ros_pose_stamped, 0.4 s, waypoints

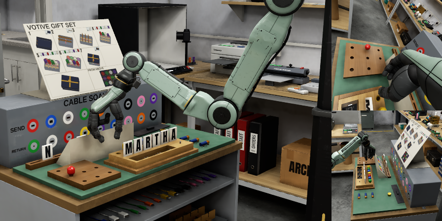R 593 205 125, -12 -6 -99, 74 66 -13, 33, tips 20 30 149, 30 82 150, 9 82 150, -13 49 80. Base. Camera -462 1568 627, 51 -83 -24, -85 -52 1
pose: {position: {x: 0.5925, y: 0.2054, z: 0.1245}, orientation: {x: -0.411, y: -0.909, z: 0.052, w: 0.043}}
gripper: {position: 0.0325}
thumb: {thumb_x: 0.0197, thumb_y: 0.0302, thumb_z: 0.1491}
index: {index_x: 0.0303, index_y: 0.0820, index_z: 0.1504}
middle: {middle_x: 0.0086, middle_y: 0.0816, middle_z: 0.1499}
ring: {ring_x: -0.0133, ring_y: 0.0487, ring_z: 0.0795}
base: {forward: 0.0000, left: 0.0000, turn_left: 0.000}

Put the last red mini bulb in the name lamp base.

pose: {position: {x: 0.6035, y: 0.3613, z: 0.1029}, orientation: {x: -0.455, y: -0.885, z: 0.040, w: 0.086}}
gripper: {position: 0.0324}
thumb: {thumb_x: 0.0199, thumb_y: 0.0301, thumb_z: 0.1490}
index: {index_x: 0.0303, index_y: 0.0821, index_z: 0.1504}
middle: {middle_x: 0.0086, middle_y: 0.0812, middle_z: 0.1499}
ring: {ring_x: -0.0133, ring_y: 0.0487, ring_z: 0.0796}
base: {forward: -0.0001, left: 0.0000, turn_left: 0.000}
